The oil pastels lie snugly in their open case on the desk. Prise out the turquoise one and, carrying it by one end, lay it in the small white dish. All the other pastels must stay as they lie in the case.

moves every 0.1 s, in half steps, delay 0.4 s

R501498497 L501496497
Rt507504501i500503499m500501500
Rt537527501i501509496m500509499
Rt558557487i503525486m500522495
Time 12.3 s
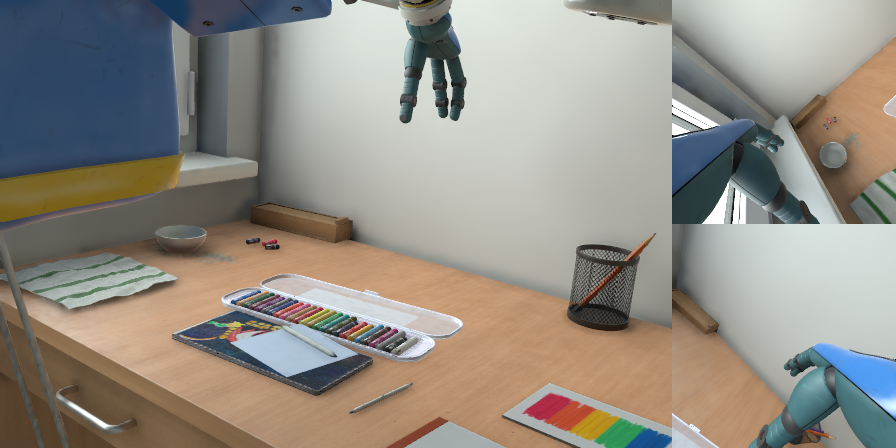C514 R531522497500600500558500582096t515488623i521606624m504606625e557481403 L414524532500600500442500418096t515512623i521394624m504394625e336518480

Rt552583467i505531479m500539482
Rt514590452i505531475m500536479
Rt488566462m500524483
Ri501504496m500508493
Rt490510494i498495505m500499501
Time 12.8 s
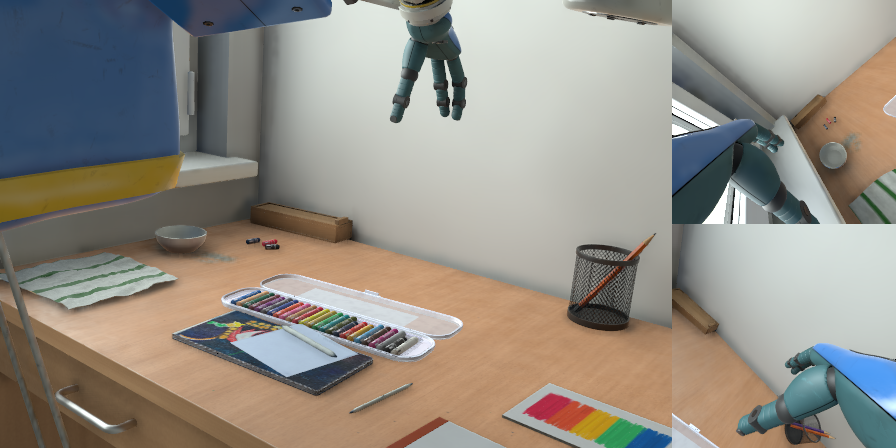C514 R531522497500600500558500582091t549509624i522614621m504615624e557481403 L414524532500600500442500418096t515512623i521394624m504394625e336518480

Rt494495505i492471523m500472517
Rt491480512i490440529m500426516
Rt481465511i493420521m502401481
Rt470456501i497435507m502422455
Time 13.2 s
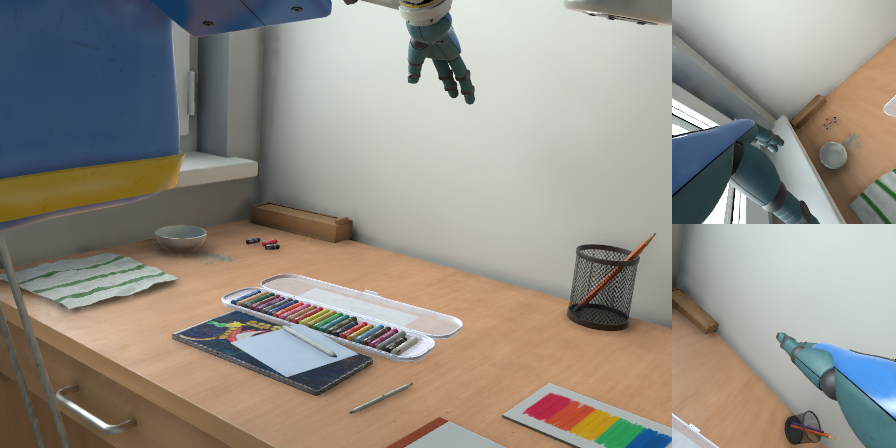C514 R531522497500600500558500582034t564598577i527643597m504651604e557481403 L414524532500600500442500418096t515512623i521394624m504394625e336518480

Rt470461494m503463454
Rt480474495
Rt490489498i500496499
Rt495497497m500499498
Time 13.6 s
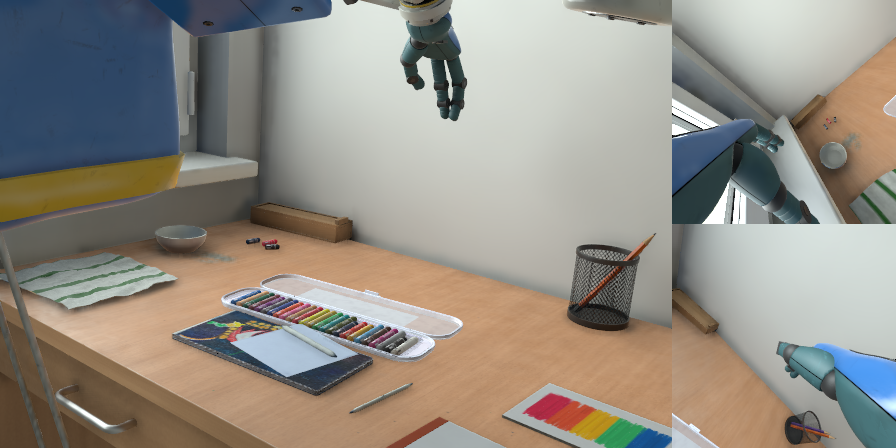C514 R531522497500600500558500582000t552584588i517590628m503581621e557481403 L414524532500600500442500418096t515512623i521394624m504394625e336518480

Ri500498500 Lm500502500
Rt499499498m500500499 Li498500500m500519499
Rt499499498 Li496500500m500544485
Rt498500498 Li495500500m501556462
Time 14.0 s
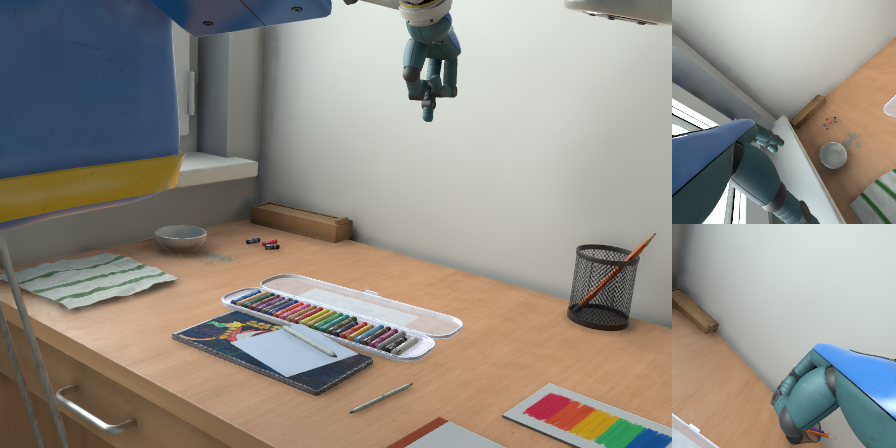C514 R531522497500600500558500582000t524545584i517550625m506544575e557481403 L414524532500600500442500418096t515512623i521394624m504394625e336518480

Ri500499500 Li496500500m502544456
Rt499500499 Lm502520467
Lm501505485
Lm501502493
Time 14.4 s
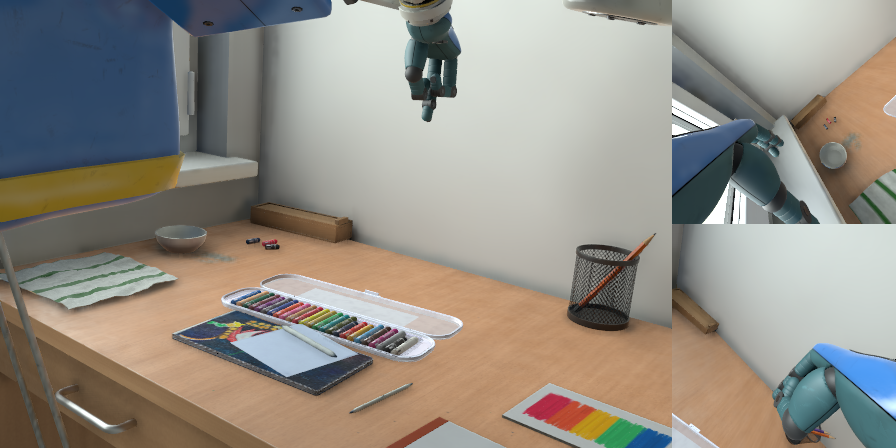C514 R531522497500600500558500582000t522544582i517548624m506544574e557481403 L414524532500600500442500418093t515512623i519394624m504414623e336518480

Lt500499501i500502501m500500495
R497504493502496499500i500501500 L507502491500504500500t500489501i500517501
R494514485504490500500 L520512481500510500500t500488501i500516501
R491530478507482501500i500501500 L536522467500516500500t500487501i500513500
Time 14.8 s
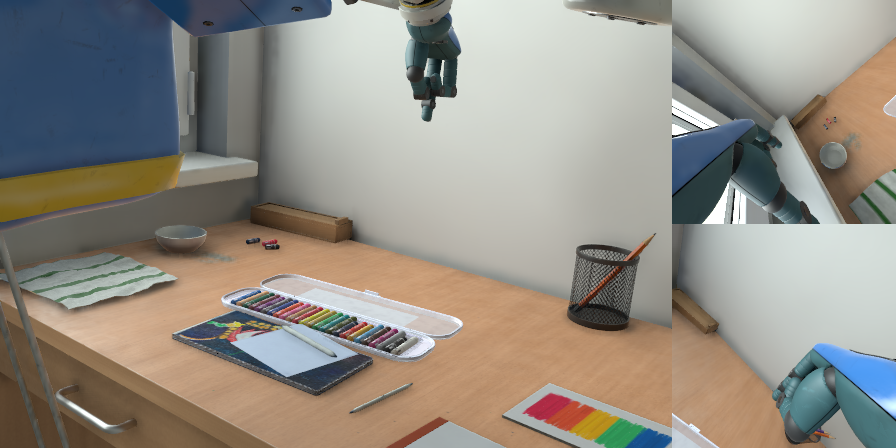C514 R531522497500600500558500582000t521544580i517548624m506544574e557481403 L414524532500600500442500418072t515512623i516395624m506456579e336518480

R490540472509474501500 L551530455499522498500t500491501i500511500
R485550465509470501500i500502501 L561534449499526498500i499513500
R485554463512466502500i500502501 L566538444497530499500t500497498i500513500
R482558462512466502500 L567542444497532499500t500493499i500505500
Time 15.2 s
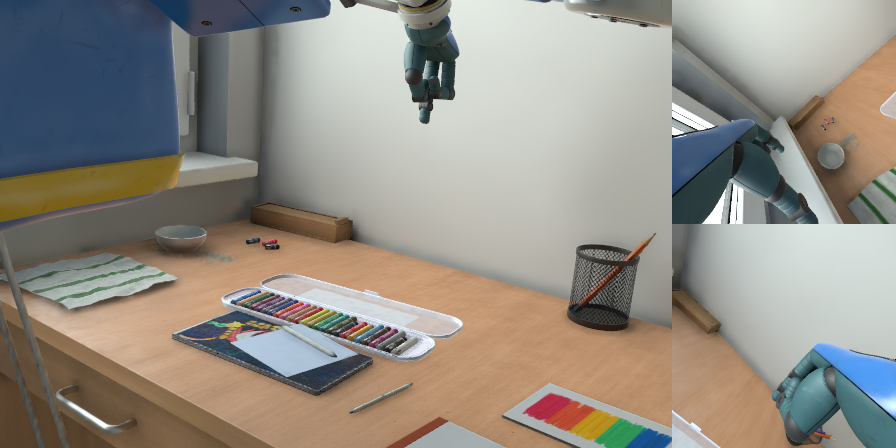C514 R530525496500600501554499584000t521544580i518546624m506544574e558483399 L416526530500600499439499421055t515504624i516410625m506456575e337519480

R482558462512466502500 L567542442497532499500t500490500i500504500
R482558462512464502500 L567542442499530498500t500489500
R482558462512464502500 L567542444498530496500t500495500i500501500
R482558462512466502500 L567542444497530497500t500493499i501510498m500500499
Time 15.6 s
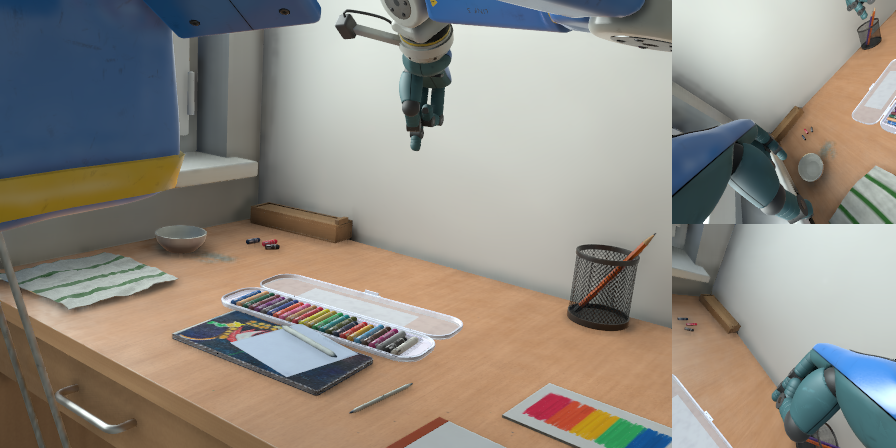C514 R528533491499600507538494592000t521544580i518547624m506544574e560487391 L426533522500600499427499431042t515496625i515422625m506456574e339522480

R482556462512466502500 L567542444497532499500t500496500i500501500m500501500
R483558464512464502500 L567542444497532499500t500496500e550532505
R483558464512464502500 L567544444497530497500t500489499i500507499m500500499
R480558463512466502500 L569544441497530497500t500499500i500498500m500499500
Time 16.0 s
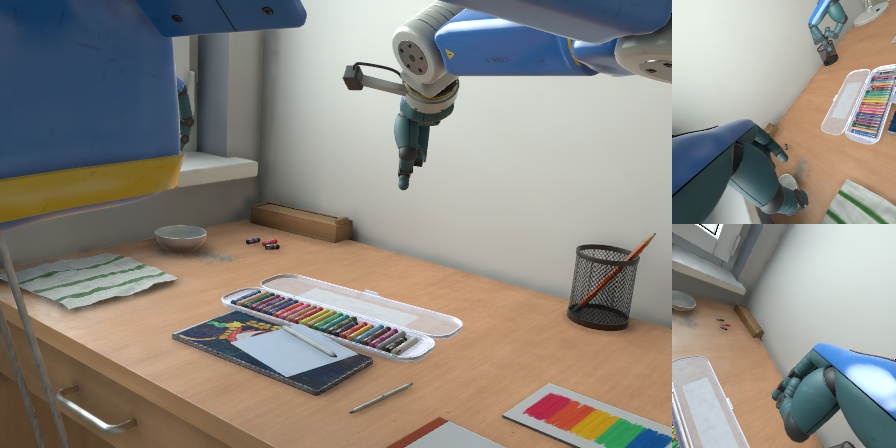C514 R524545484495599514515487598000t521544580i518548624m506544574e561491379 L440542511501600497414499448029t515485625i515425625m506456574e345527481

R483556464512466502500 L567542444499530498500
R482554466511466500500 L562540446499530498500m500500501
R486548471511470500500 L556536453499526498500
R486538476507476501500 L545528462497522499500
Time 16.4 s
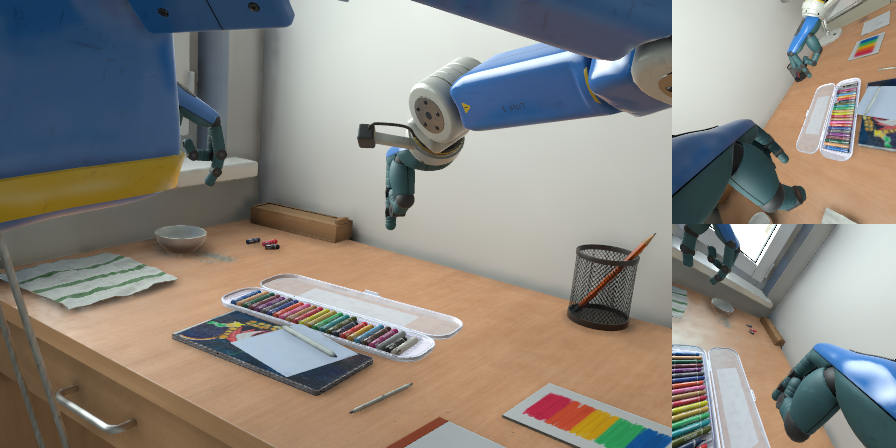C514 R520557477490597520491479597000t521544580i518548624m506544574e561494370 L454551500500600495405499468022t515480624i515429625m506457574e354533482

R490528480505482502500 L533520471497516499500
R493516488503488501500 L520510481499510498500
L507504491
hold
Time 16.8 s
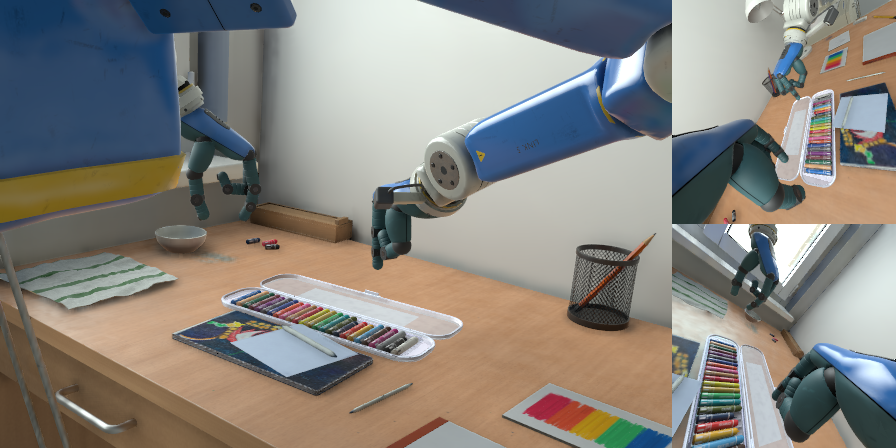C514 R517569471485596525470472591000t521544580i518548624m506544574e561492369 L466560489500600494401499487024t515480624i516426625m506456574e364537483

hold
R497498499
hold
hold
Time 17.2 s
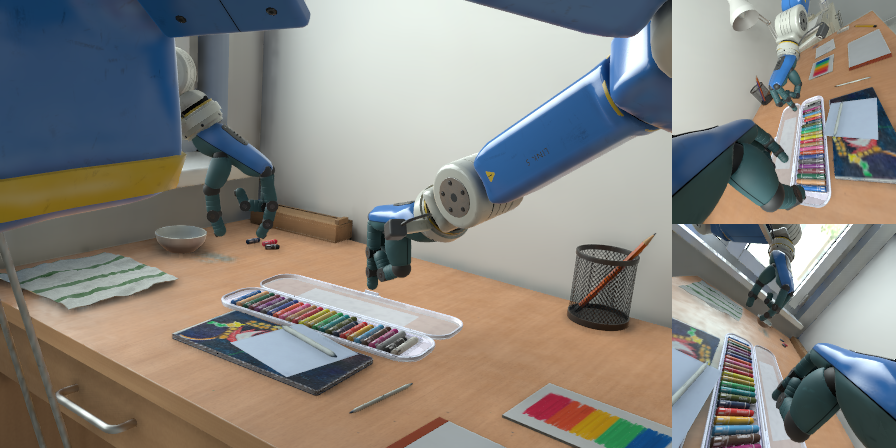C514 R516573468482595526462469587000t521544580i518548624m506544574e562488373 L472563485500600493400500495024t515480624i516426625m506456574e369539483

R497496499 L497496499
L497494499
hold
R497496499
hold
L497498499
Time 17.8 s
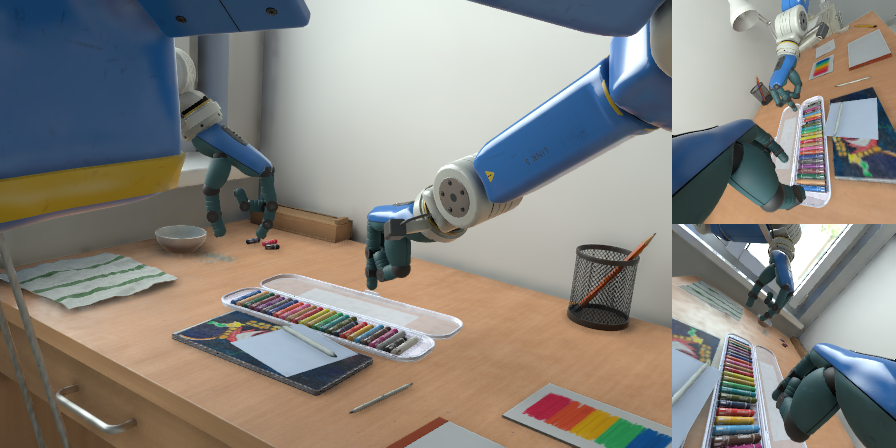C514 R516573468482595526462469587000t521544580i518548624m506544574e562489373 L471563485500600493400500495024t515480624i516426625m506456574e368539483

R496498500 L501500497
R485506506502498499500 L511504489500504500500
R476514514502496499500 L523512477500508500500
R468526522500496500500 L534518468500510500500
R468530522500496500500 L540522466499510498500
R474532515500496500500 L536518467499510498500
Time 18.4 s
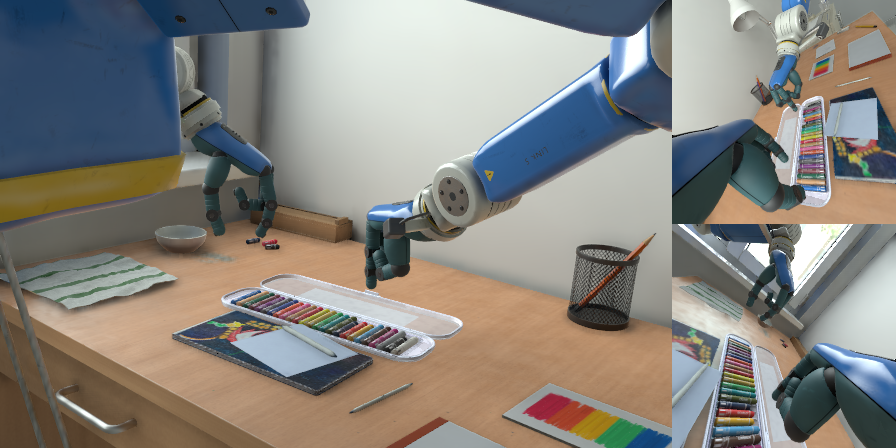C514 R515573468482595526462469587000t521544580i518548624m506544574e562489373 L471563485500600493400500495024t515480624i516426625m506456574e369539483

R483526507 L525512477500508500500
R493514503 L512504486
hold
hold
